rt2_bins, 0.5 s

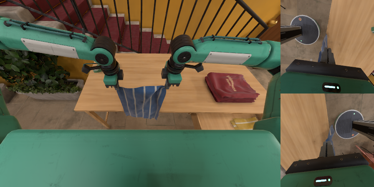R 422 -141 1136, 1 0 -100, -100 -1 -1, 3. L 416 122 1135, 2 1 -100, 100 0 2, 2. Base. Head 0 57. Camera 126 0 1531, 54 0 -84, 0 -100 0

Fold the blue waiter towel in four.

0 185 124 91 128 121 129 249 186 124 92 127 122 128 250 128 128 128 128 128
